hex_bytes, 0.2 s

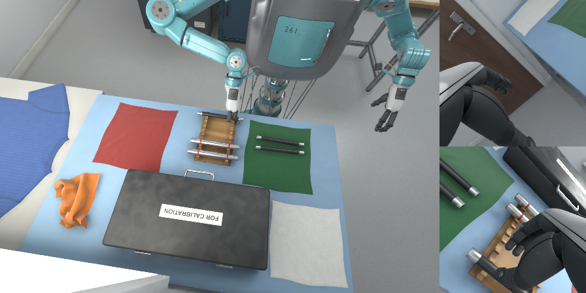R 80 754 551, 2 99 15, -15 15 -98, 30, tips 15 24 124, 21 69 126, 4 70 125. L 638 703 512, 0 100 2, 14 -2 99, 96, tips 15 12 123, 21 -106 124, 4 -106 125. Base. Camera 1683, 3 89 46, 100 -3 0

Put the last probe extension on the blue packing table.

67D7A78368417F57FFAB680080080080080C800800800800800800800800800800000800800800800800800800800800800800800
